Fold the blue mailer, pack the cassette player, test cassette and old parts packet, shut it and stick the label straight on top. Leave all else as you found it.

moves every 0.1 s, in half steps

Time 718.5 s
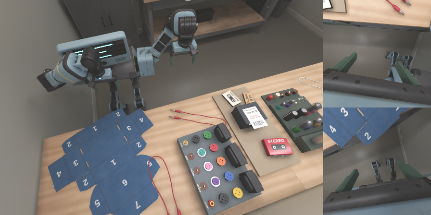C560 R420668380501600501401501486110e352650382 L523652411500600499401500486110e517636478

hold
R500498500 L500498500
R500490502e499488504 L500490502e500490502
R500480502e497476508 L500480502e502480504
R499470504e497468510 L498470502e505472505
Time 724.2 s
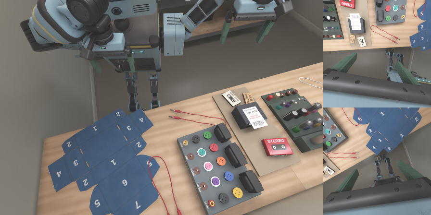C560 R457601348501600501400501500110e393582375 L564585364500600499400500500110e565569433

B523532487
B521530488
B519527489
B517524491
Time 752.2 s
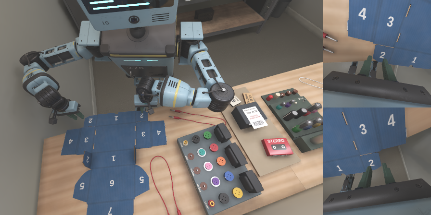C560 R381685345512599501401512491030e328640405 L473685354488599499401488490030e555633342

hold
hold
R502528498499500494500 L499526496
R503554494501498490500 L499554492
R503560492503498490500 L499562492
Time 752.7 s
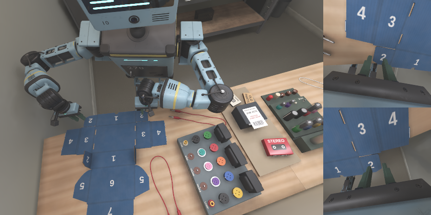C560 R381691345515599501402515491030e328642406 L473690353488599499401488490030e555637342

R503552492501500492500 L499554492
R504540498 L498540496
R506526501500500498500 L494526499
R514512502 L486512498
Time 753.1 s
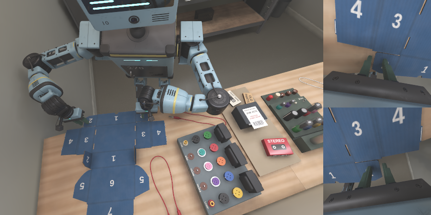C560 R382700344519598502402519491030e328644406 L472700352488599499401488490030e555643342

R522504501498500502500 L477502497500498498500
R516500500498500514500 L482498498501500492500
R508498499497500527500 L488494500500500488500
R510494501497500527500 L490488497500500486500
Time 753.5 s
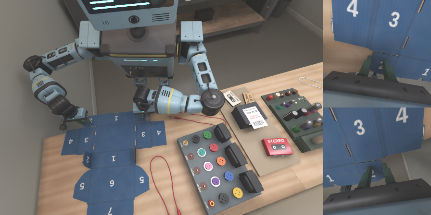C560 R384700344511599501401511491031e329646401 L470700352494600499401494489032e548641341

R512490500499498520500 L490482497502500486500e461474491
R514486500498498518500e512496466 L486480500502500484500
R514482502498498518500e515496464 L484478498502500482500
R518478502499498520500 L482476498502502484500
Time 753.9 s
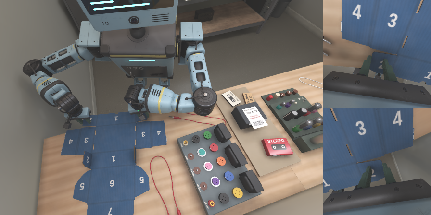C560 R385697344490600499401490491032e332646394 L469696352512599501401512489032e538636339

R522478501497500521500 L479476497502502484500
R527478503496500519500 L475476497502500482500
R527480503500498514500e521490459 L475478497500500486500
R510484501503498492500e496476501 L492484499499500508500
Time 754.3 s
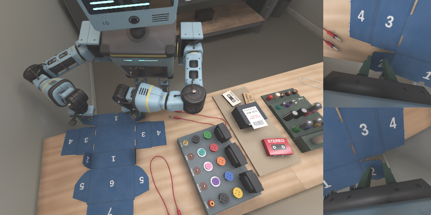C560 R388691344473596498404473492032e337645385 L466690352527596503404527490032e527632339

R492490499504498469513e472476546 L510490501496500529514
R484498498503500461500 L518500502495500537500
R486508500503500461500 L514508502497500539500
R488516500505500463500 L512516502497500539500
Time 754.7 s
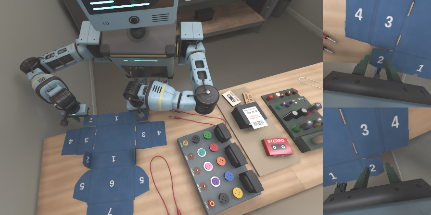C560 R385691344498600500400498491045e331642396 L469690352503600500401503489046e543634339

R488518500505500463500 L512518502497500537500
R492518499503500463500 L510518501497500537500
R496516501502500466500 L504516501496500533500
R498508500501500480500 L502508502499500520500
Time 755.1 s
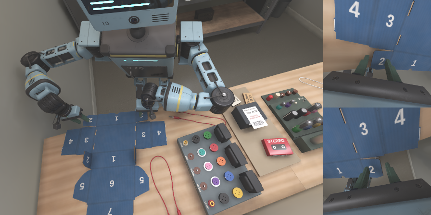C560 R383694344525597502404525491045e327641406 L471694352476597497404476490046e560643344

L500502500
hold
R500502500
hold
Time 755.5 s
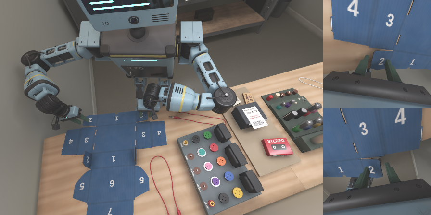C560 R383695344528596502404528491045e327641407 L471694352473596497404473490046e562644344

hold
hold
R500502500 L502500500
hold
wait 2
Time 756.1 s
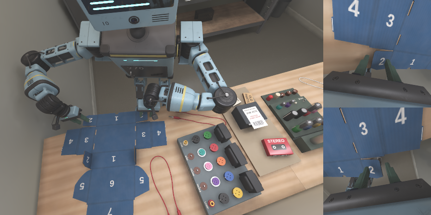C560 R383695344528596502404528491045e327641407 L471694352473596497404473490046e562644345

R504510499500502488500 L501510496498500512500
R508518499503502477500 L499518494497502523500
R520510501503500477500 L485512496499502520500e524520513
R531498502502500484500 L471498496498500514500
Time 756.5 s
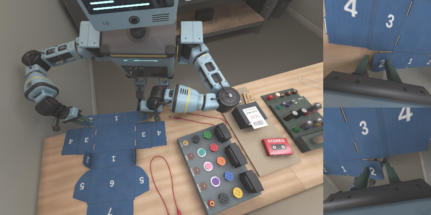C560 R386697344539592503408539492045e327642409 L470696351462592496408461491046e568648347

R525484503 L473484497499500508500
R518472502500500498500 L480472499
R525464503 L477466497
R529464502500500500485 L473466497500500500484
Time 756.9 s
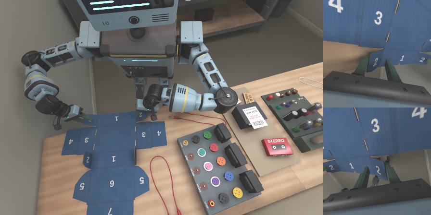C560 R391692344542591504410542492045e327642407 L465691351458591496410458491046e564646345

R527472503 L471470498
R529478502 L471478498
R541484505 L459484495
R555492505e510502468 L445490493e445490483
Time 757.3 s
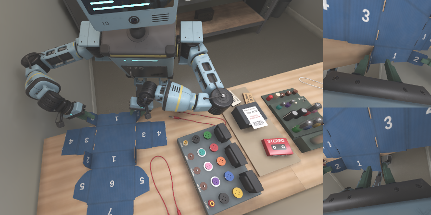C560 R398686345542591504410542492030e328642403 L457686350458591496410458491046e556643342

R561506504 L438506492e440498486
R559520504 L439520494e442510489
R551534505 L449532497e453520494
R539542505 L461542497e466524498
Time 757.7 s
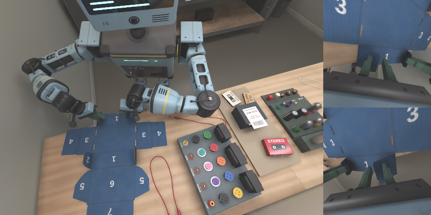C560 R411690346542591504410542492030e331645396 L445689349459591496410458491030e543645340

R525538503 L477540497
R512534500 L490534499
R504522501 L496522501
R500508500 L500504500
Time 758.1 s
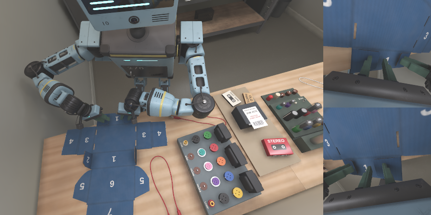C560 R414696346542591503410542492030e333647394 L441696348458591496410458491030e540648340

R494488499500500502500 L504486501
R486464498501500504500 L514460502501500496500
R465436494499500506500 L536434501501500492500
R446424489499500508500 L554424499501500490500
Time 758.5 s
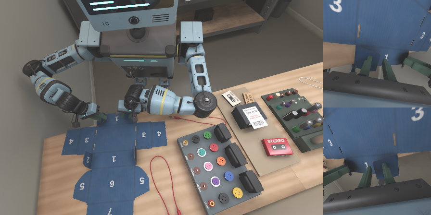C560 R410689345539592503408540492030e332644395 L445688349461592496408461491030e542643340

R443434479499500510500 L559436490501500490500e540448501
R447456469500500512500 L560456478500500488500
R441476449498500514500 L568476461502500486500
R431492434498500514500e508490483 L580492449502500486500
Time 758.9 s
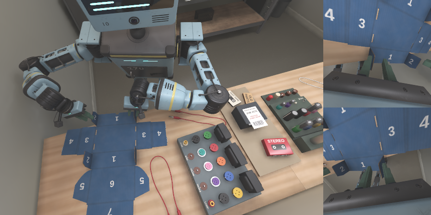C560 R399678340533594503406533492030e331640394 L457677345468595496406468491030e552635341

R419508438500500514500e506492487 L593508454502500486500
R410518445500500514500e501496496 L598518465502500486500
R407524450498500514500 L601526471502500486500
R405524450498500514500 L601524471500500486500
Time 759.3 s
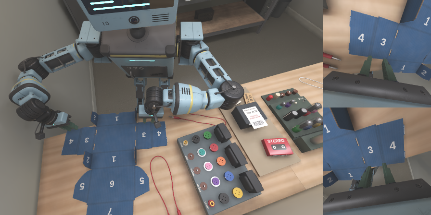C560 R381680327523597502403523492030e332639392 L478680336478598498403478490030e567635346

R407526450498500514500 L603524470500500486500
R413524453498500514500 L595522471502500488500
R446514473 L558512482501500492500
R481506490 L517504494
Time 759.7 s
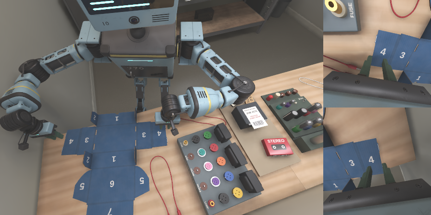C560 R361685317513599501401513492030e334640390 L499685330488599499401488490030e579636353

L500500500
hold
hold
hold
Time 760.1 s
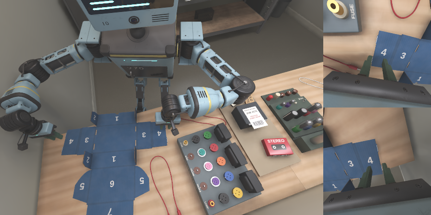C560 R361686317513599501401513492030e334640390 L499685330488599499401488490030e579636352

R502528500 L498526498e500506500
R504554501 L498554498e498522500
R506560501502498502500 L498562496500502502500e496528501
R506552501 L498554496
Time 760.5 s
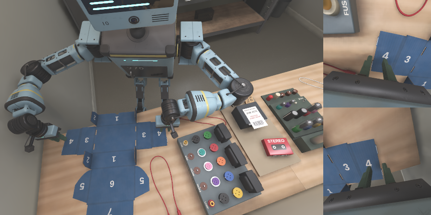C560 R361695317512599502401512491030e334643390 L499694329488599499401488491030e579640353

R504540501 L498540498
R504526501 L494526501500500500500
R514512500 L484512500
R522506501500500500500 L477504497500500498500
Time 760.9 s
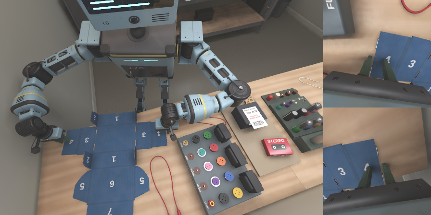C560 R362700317511599501401511491031e334645390 L498700329488599499401488491030e578643352

R520502501499500506500 L480500499501500494500
R512498500500500512500 L490494497502500488500
R512490500500498514500 L492488499502502486500
R514482500498498516500 L490482499500502484500
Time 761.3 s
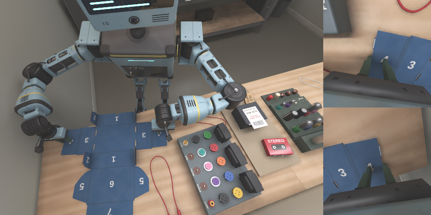C560 R364699317502600501400502492031e335645388 L496699329498600500400498491031e571641348

R514480500498498518500e506486485 L488478500500500484500
R516478500498498518500 L486476500502500482500
R520476499498500518500 L482474498502500482500
R524474501496500519500 L477472497502500482500
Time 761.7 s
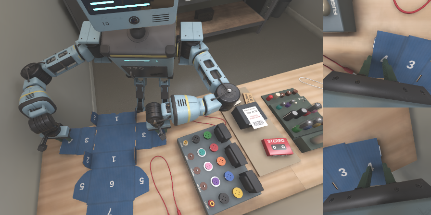C560 R365695317485599499401485492032e337642385 L495694329515599502402515490031e562637344

R528474500496498519500 L473474497502502482500e437470480
R531478502499498520500 L469478498501502480500e433460482
R531484502499498524500 L469484498501502476500e426454485
R526490501499498524500e522488467 L473488497501500476500e424456492
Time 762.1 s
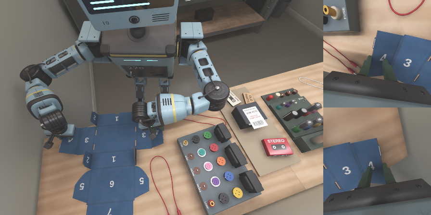C560 R369689318466594498406466493032e340640379 L491688328534594503406534491032e547628340

R514486498500498502500e505478491 L486482498500500498500e478458499
R502480504503498477469e482480520 L494476499499504522500e536472509
R506486529504498467500 L477484497499516524500e525490505
R515498556502500467500 L447496497500528518500e486502498
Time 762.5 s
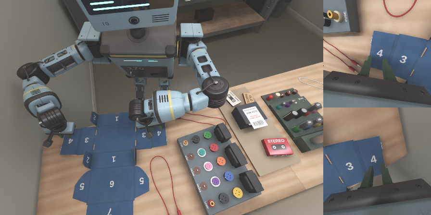C560 R371685320474596498404474491014e338637382 L488684328529596502404529496030e547622340

R521508568502500467500 L429504495502534514500e459508493
R521510570504500467500 L427506493502536512500e455510494
R523512572506500469500 L431508495502536512500e457510496
R525508569504500469500 L431504493500536512500
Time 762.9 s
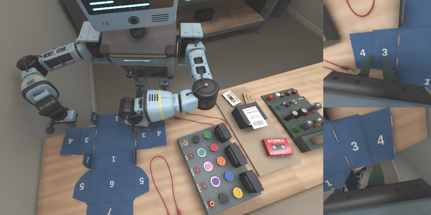C560 R376687336497600500400497491000e331638396 L472685327519598496404519522030e537624339

R525508569504500467500 L431506495499536510500
R522506564504500471500 L429506495502534512540
R513504541502500482500 L431506495502534512540
L435510494500534512540
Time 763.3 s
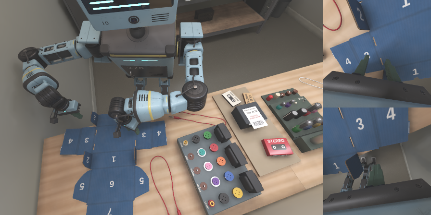C560 R381688348517599501402517491000e326637409 L457687325509599493413511547052e528627339

L437516494499534510540
L435522494502534512533e458516503
L433524497502536512500
L435524496500534512500
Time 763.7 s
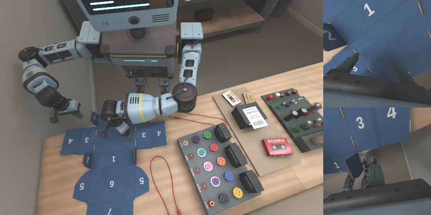C560 R381689348517598502402517491000e326637409 L442691324499600493428504569100e518631340

L443522495499530510500
L455522498501524508500
L471526498501516506500
L488532500
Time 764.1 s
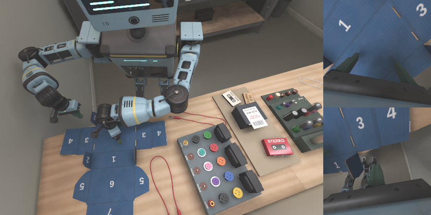C560 R381688348517599502402517491000e326637409 L432696324492599494442500581100e512636341

L498536500
L500536500500500500500
L502530500
hold
